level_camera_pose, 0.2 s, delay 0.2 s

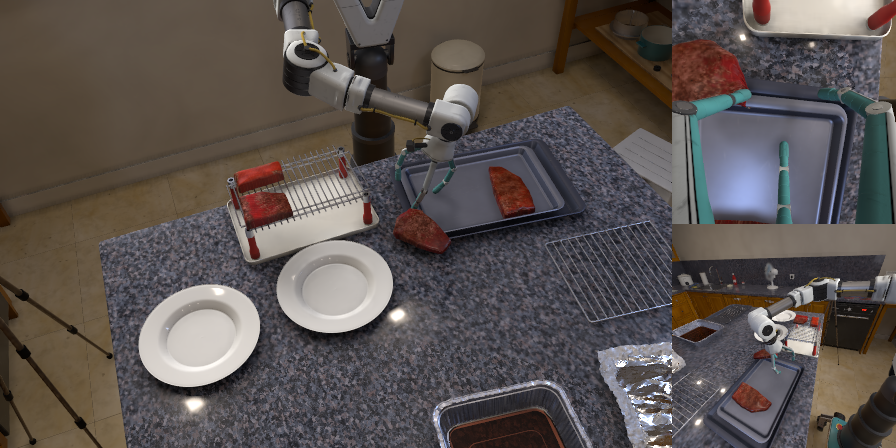R 120 1224 1248, -31 95 4, 20 2 98, 103, tips 0 -59 199, 52 30 200, -47 27 199. Base. Camera 1258, -5 73 68, 100 7 0
R530806562469595504520502598103t500500500i500500500m500500500 B500500500

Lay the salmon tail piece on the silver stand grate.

R525812562468594511529499596145t500478499i503502500m466513498
